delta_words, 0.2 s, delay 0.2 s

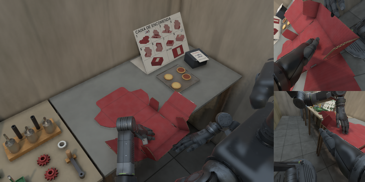R 279 987 542, -15 84 -52, -99 -17 1, 30, tips 56 104 74, 27 143 97, 4 153 102, -17 143 100, -40 122 86. L 6 986 603, -17 98 -14, -70 -21 -68, 30, tips 55 -104 74, 27 -143 96, 2 -155 100, -17 -145 97, -40 -123 85. Base. Camera 1838, 0 71 71, 100 0 0

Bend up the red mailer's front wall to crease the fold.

R left 28 up 33 away 25 tipnear 8 cw 2 tipleft 1 close 1i500500501m500501499r499503496l500502497 L down 7 near 4 tipnear 2 tipleft 2 close 15t500500500i500500501m505512511r500501501l500500500 B500500500
